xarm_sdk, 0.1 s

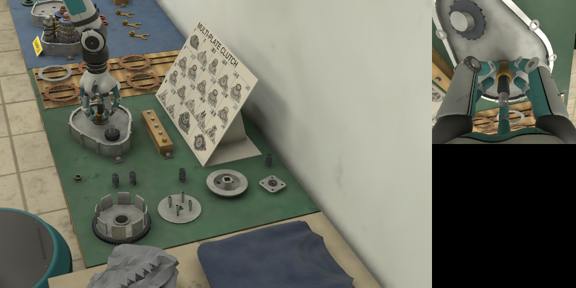R 428 -136 868, 1 0 -100, -26 97 0, 39, tips 0 -28 147, 26 -9 147, 16 22 147, -16 22 147, -27 -9 146. Base. Camera 136 -1661 1859, 33 74 -58, 93 -37 6
arm.set_servo_cartesian([428.3, -136.1, 867.9, -179.9, 0.5, -165.0])
arm.set_gripper_position(211)
arm.move_thumb(0.0, -27.7, 146.7)
arm.move_index(26.2, -9.0, 146.9)
arm.move_middle(16.1, 22.4, 146.7)
arm.move_ring(-16.2, 22.4, 146.9)
arm.move_little(-26.5, -8.6, 146.3)
base.move(0.0, 0.0, 0.0)

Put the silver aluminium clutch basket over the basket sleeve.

arm.set_servo_cartesian([427.0, -135.8, 891.1, -179.9, 0.5, -165.0])
arm.move_thumb(0.0, -27.9, 146.8)
arm.move_index(26.0, -9.0, 146.9)
arm.move_middle(16.1, 22.6, 146.8)
arm.move_ring(-16.0, 22.4, 147.0)
arm.move_little(-26.8, -8.5, 146.2)
base.move(0.0, -0.2, 0.0)
